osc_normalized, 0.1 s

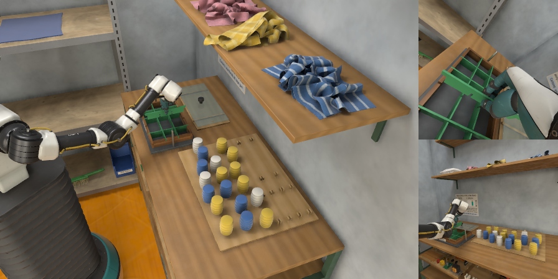R 676 -214 126, 5 8 -100, 56 82 9, 0, tips 15 38 124, 23 50 126, 5 51 123, -10 40 60, -20 39 54. Base. Camera -306 -1186 1116, 62 44 -65, 59 -81 0

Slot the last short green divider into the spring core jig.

[-0.003, 0.011, -0.057, 0.000, 0.000, 0.000, 1.00, 0.000, 0.000, 0.000, 0.000, 0.000, 0.000, 0.000, 0.000, 0.000, 0.000, 0.000, 0.000, 0.000, 0.000, 0.000, 0.000, 0.000, 0.000]
